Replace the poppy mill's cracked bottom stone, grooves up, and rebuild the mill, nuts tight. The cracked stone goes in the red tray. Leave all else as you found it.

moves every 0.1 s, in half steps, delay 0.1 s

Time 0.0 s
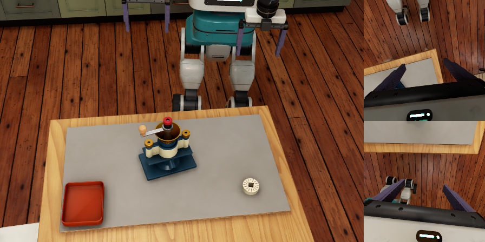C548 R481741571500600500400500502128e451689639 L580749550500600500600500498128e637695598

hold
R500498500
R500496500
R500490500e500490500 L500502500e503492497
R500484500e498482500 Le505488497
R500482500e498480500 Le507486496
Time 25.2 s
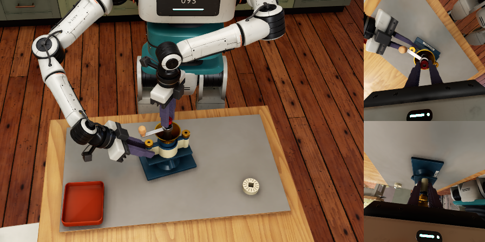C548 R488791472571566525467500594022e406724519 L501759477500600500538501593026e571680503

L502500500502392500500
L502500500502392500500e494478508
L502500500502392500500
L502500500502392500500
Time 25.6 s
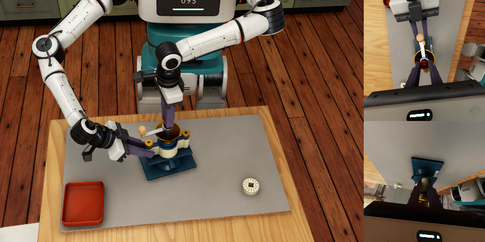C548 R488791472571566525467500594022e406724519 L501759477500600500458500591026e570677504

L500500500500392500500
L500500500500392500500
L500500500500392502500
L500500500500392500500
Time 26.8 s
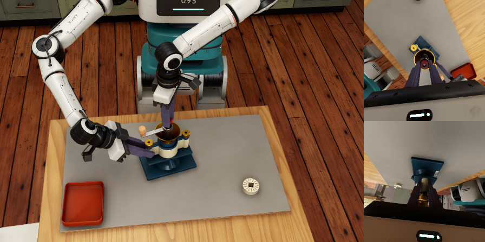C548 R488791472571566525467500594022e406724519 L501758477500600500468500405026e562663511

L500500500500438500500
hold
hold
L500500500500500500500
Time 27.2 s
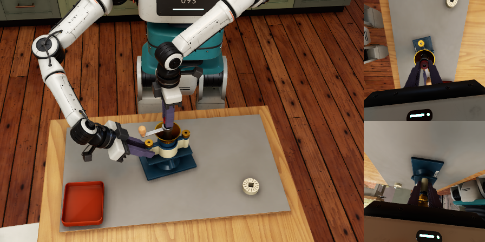C548 R488791472571566525467500594022e406724519 L501758477500600500526500404026e559661513

hold
L500500500500500500510
L500500500500498500500
L500500500500504500500
L500500500500542500500
L500500500500584500500
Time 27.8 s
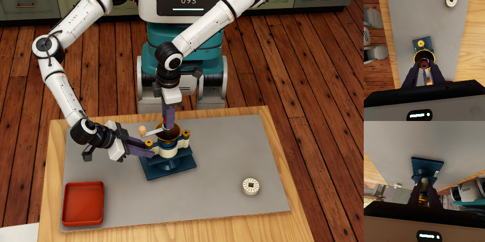C548 R488791472571566525467500594022e406724519 L501758477500600500521500402036e559661513

L500500500500604500500
L500500500500608500500e516516488
L500500500500608500500
L500500500500606500500
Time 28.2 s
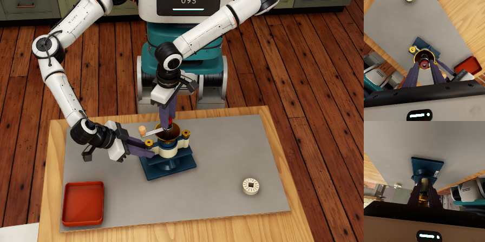C548 R488791472571566525467500594022e406724519 L501758477500600500455500411036e563665510

L500500500500606502500
L498500500500608502500
L500500500498608500500
L500500500498606500500
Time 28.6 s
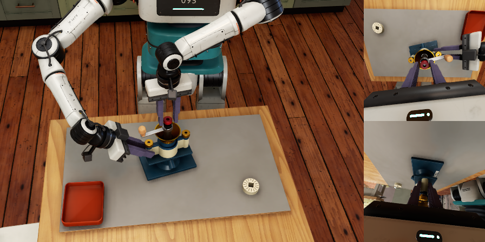C548 R488791472571566525467500594022e406724519 L501758477500600500401500483036e567670507

L500500502500606500500
L500500500500608500500
L498500500500608500500
L498500500500606500500e503514495
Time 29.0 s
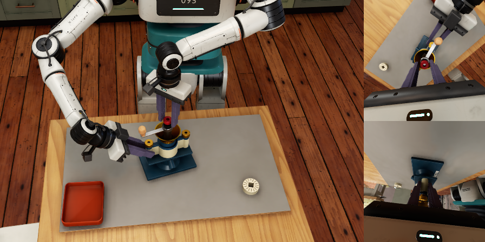C548 R488791472571566525467500594022e406724519 L501758477500600500421500561036e569674505

L500500500500606500500
L500500500500608500500
L500500500500608500500
L500500500500606500500
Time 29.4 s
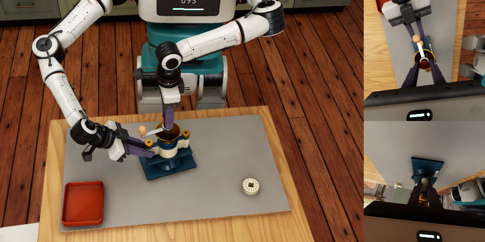C548 R488791472571566525467500594022e406724519 L501758477500600500491500600036e570678504

L500500500500606500500
L500500500500608500500
L500502502500608500500
L498500500500608500500e500508498
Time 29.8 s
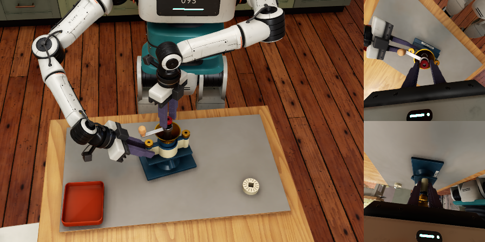C548 R488791472571566525467500594022e406724519 L501758477500600500567500574036e571682503

L500500500500606500500
L500500500500606500500
L500500500500608500500
L500500500500608500500
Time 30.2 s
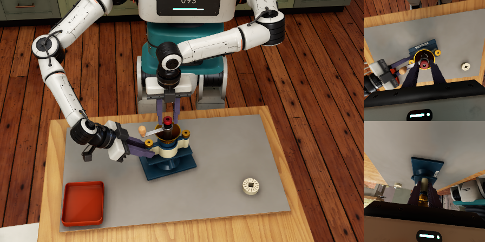C548 R488791472571566525467500594022e406724519 L501759477499600500600501502036e572685502

L500500500500608500500
L500500500500600500464
L500500500500566500500
L500500502500528500500
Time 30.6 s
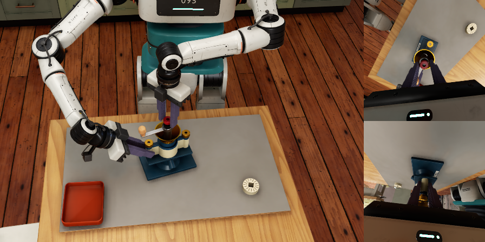C548 R488791472571566525467500594022e406724519 L501758477500600501573501432036e572688502

L500500500498508499500
L500500500500494500500
L500500500500454500500
L500500500500412498500e497486503
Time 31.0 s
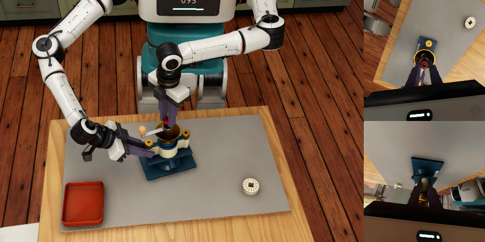C548 R488791472571566525467500594022e406724519 L501758477500600500573501432026e572688501

L500500500500394498500
L500500500500392498500
L500500500500392498500
L500500500500392498500
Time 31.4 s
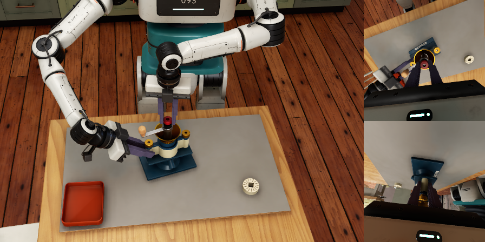C548 R488791472571566525467500594022e406724519 L501758477499600500600501505026e572686502

L500500500500392500500e495482503
L500500500500392500500
L500500500501392498500
L500500500502392500500
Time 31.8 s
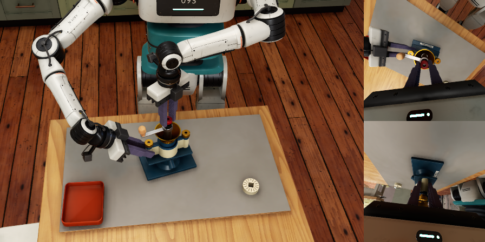C548 R488791472571566525467500594022e406724519 L501758477499600500564501577026e572682503

L500500500502394500500
L500500500502392500500
L500500500502392500500e491480506
L500500500502392500500
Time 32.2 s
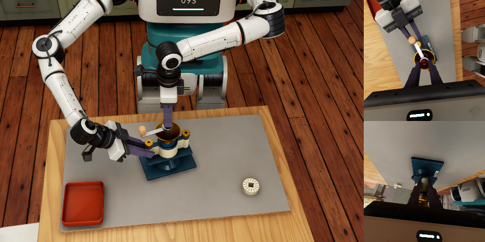C548 R488791472571566525467500594022e406724519 L501758477500600500487500599026e571679503

L500500500502392500500
L500500500502392500500
L500500500500392500500
L500500500500392500500
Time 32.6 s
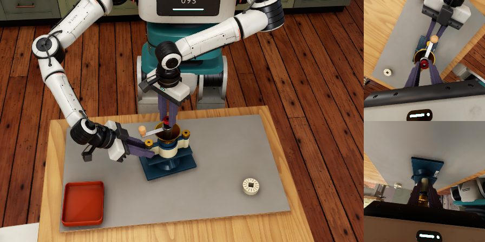C548 R488791472571566525467500594022e406724519 L501758477500600500418500557026e569675505

L500500500500392500500
L500500500500392502500e490476511
L500500500500392500500
L500500500500394500500
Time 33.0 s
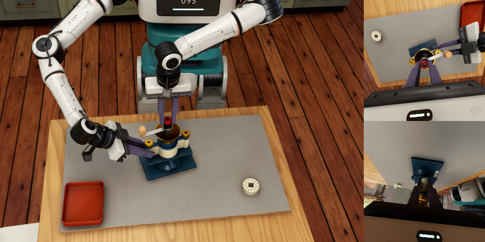C548 R488791472571566525467500594022e406724519 L501758477500600500401500488026e567671507

L500500500500394500500
L502500500500392500500
L502500500500392500500
L502500500500392500500
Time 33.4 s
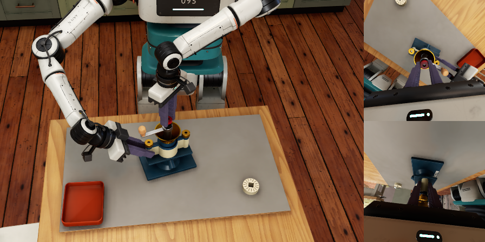C548 R488791472571566525467500594022e406724519 L501758477500600500450500413026e564666509

L502500500500392500500
L502500500500400500500
L502496500500438500500
L502492500
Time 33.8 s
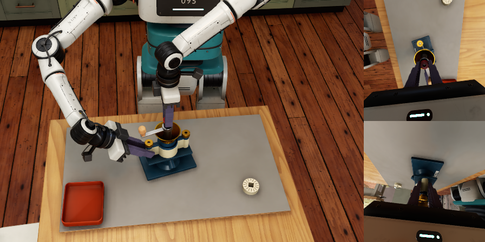C548 R488791472571566525467500594022e406724519 L501758477500600500523500403026e560661513

hold
L502492500500500500500
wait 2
L502496500500500500510
L502500500500504500500
L502500500500538500500
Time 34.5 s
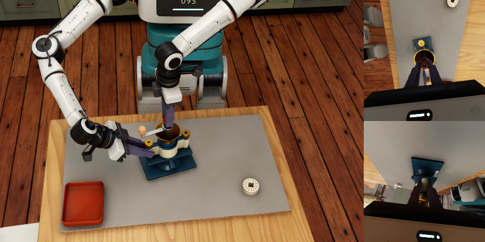C548 R488791472571566525467500594022e406724519 L501758477499600500528500404026e560661513

L502500500500576500500
L500500500500592500500
L498500500500594500500
L498500500500594500500
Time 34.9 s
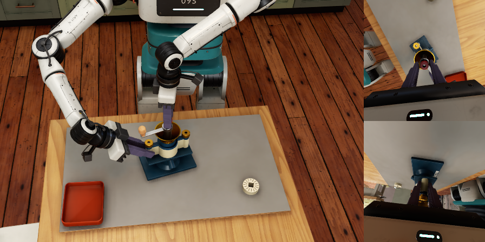C548 R488791472571566525467500594022e406724519 L501758477500600500481500402036e563664511

L500500500498594500500e512512491
L500500502500594500500
L499500502500594500500
L500500500500594500500
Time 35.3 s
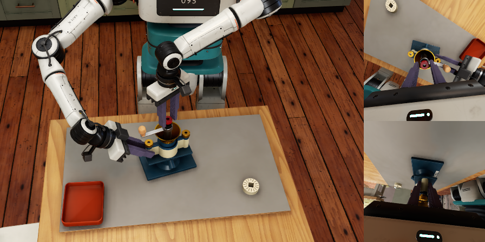C548 R488791472571566525467500594022e406724519 L501758477500600500427500432036e565667508

L500500500500594500500
L500500500500594500500
L500500500500594502500
L500500500500592500500
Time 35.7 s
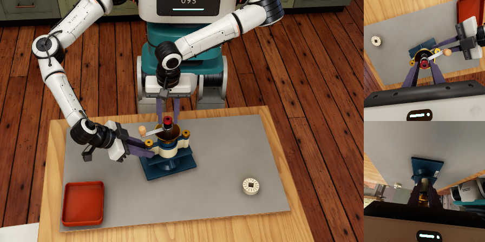C548 R488791472571566525467500594022e406724519 L501758477500600500400500507036e568672506

L500500500500586500464
L498500500500558500500
L500500500500526500500
L500500500500508500500
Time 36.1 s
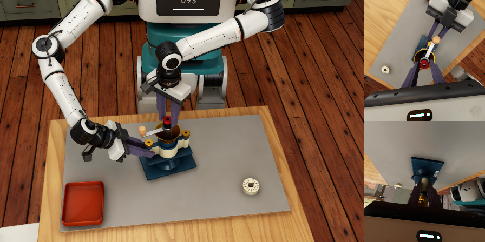C548 R488791472571566525467500594022e406724519 L501758477500600500421500562036e569676505

L500500500500496500500
L500500500500460500500e495486505
L500500500500422500500
L500500500500408500500
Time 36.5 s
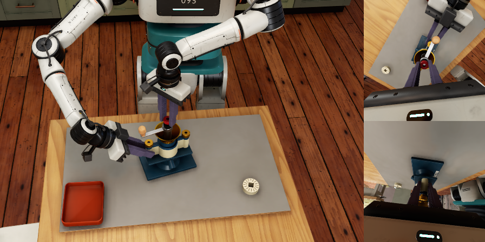C548 R488791472571566525467500594022e406724519 L501758477500600500416500554026e569675505

L500500500500406500500
L500500500500406500500
L500500500500406500500
L500500500500406500500
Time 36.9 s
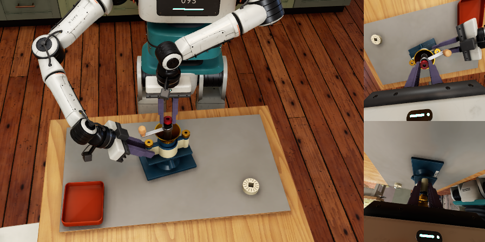C548 R488791472571566525467500594022e406724519 L501758477500600500401500486026e567671507

L500500500500406500500
L500500500500406500500e485476514
L500500500500406500500
L500500500500406500500
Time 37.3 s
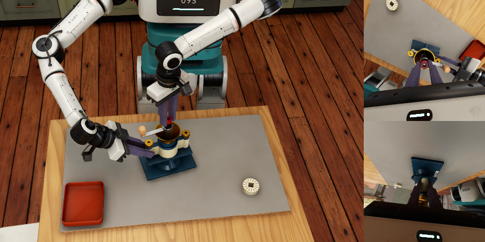C548 R488791472571566525467500594022e406724519 L501758477500600500435500424026e565666509

L502500500500404500500
L502500500500404500500
L500498500500412500500
L500496500500448498500
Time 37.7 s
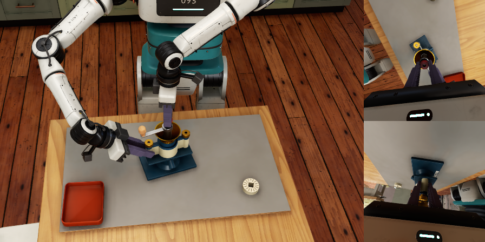C548 R488791472571566525467500594022e406724519 L501758477499600500503500400026e561662512

L500492500500482500500
hold
hold
hold
